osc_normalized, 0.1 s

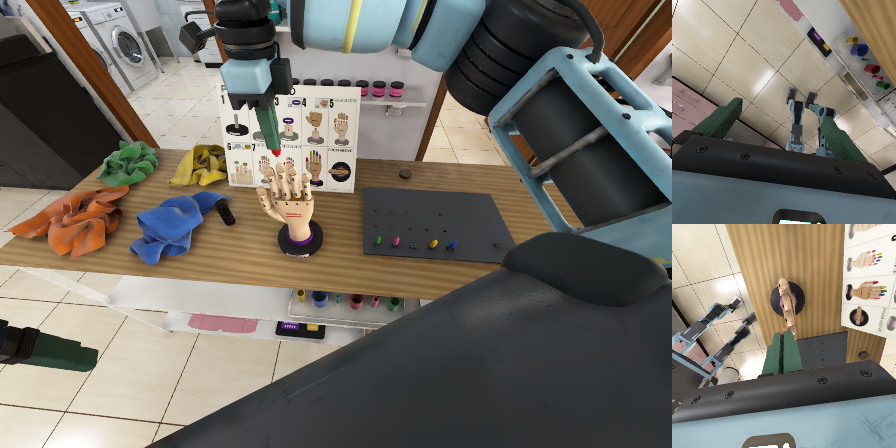R 545 -76 1105, -1 0 -100, 89 -46 -1, 3. L 327 263 1032, 0 0 -100, 0 -100 0, 110. Base. Head -24 51. Camera 180 -31 1312, 57 -26 -78, -41 -91 0

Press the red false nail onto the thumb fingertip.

[0.056, 0.103, 0.007, 0.000, 0.000, 0.000, 0.99, 0.000, 0.000, 0.000, 0.000, 0.000, 0.000, -1.00, 0.000, 0.000, 0.000, 0.000, 0.000]
